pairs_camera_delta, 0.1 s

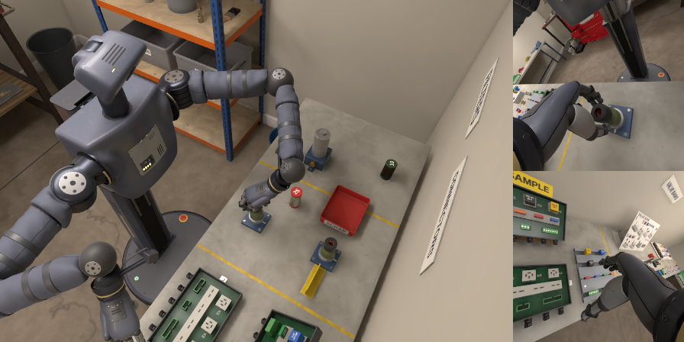R -278 373 846, 0 59 81, 35 76 -55, 96, tips 15 -12 123, 21 106 124, 4 106 125, -13 107 122, -28 104 102. L 1 112 1194, 0 58 81, 99 -12 8, 44, tips 16 -17 124, 24 -76 125, 6 -76 126, -10 -40 60, -22 -41 53. Base. Camera 1141, 0 -59 -81

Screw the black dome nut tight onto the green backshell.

R: position x=+0 y=+0 z=-1 | L: position x=+0 y=+0 z=+0 rotation rx=-0.2 ry=-16.3 rz=-22.5 grip=+1 thumb thumb_x=+0 thumb_y=+0 thumb_z=+0 index index_x=+0 index_y=+0 index_z=+0 middle middle_x=+0 middle_y=+0 middle_z=+0 ring ring_x=+0 ring_y=-1 ring_z=+3 little little_x=+1 little_y=+1 little_z=+5 | base forward=+0 left=+0 turn_left=+0.0
